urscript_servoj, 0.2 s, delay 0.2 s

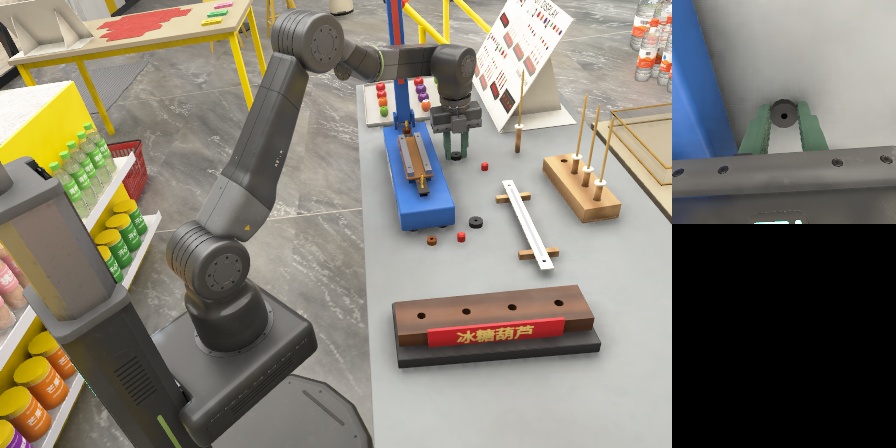R joints 3 53 53 0 73 -49, 703 -99 14, 0 -1 -100, 72 -70 1, 27. Torso joints 328. Base. Camera -206 -726 664, 50 63 -60, 70 -70 -15
servoj([0.0507, 0.9237, 0.9318, -0.0054, 1.2820, -0.8504])
rq_move(193)
set_torso([0.328])
set_base([0.000, 0.000, 0.0000])

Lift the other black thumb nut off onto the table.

servoj([0.0504, 0.9245, 0.9327, -0.0040, 1.2816, -0.8525])
rq_move(170)
set_base([0.000, 0.000, 0.0001])
